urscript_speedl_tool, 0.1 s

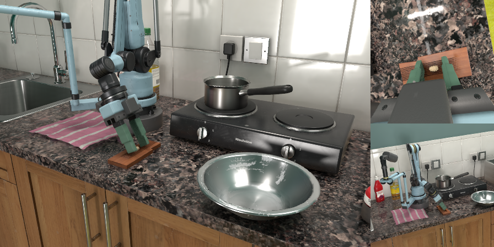R -123 362 794, 41 87 -27, -55 0 -84, 38. Camera 393, 0 36 93, 100 0 0

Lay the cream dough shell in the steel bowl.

speedl(in_tool([0.000, 0.000, 0.000, 0.00, 0.00, 0.00]), a=5)
rq_move(207)
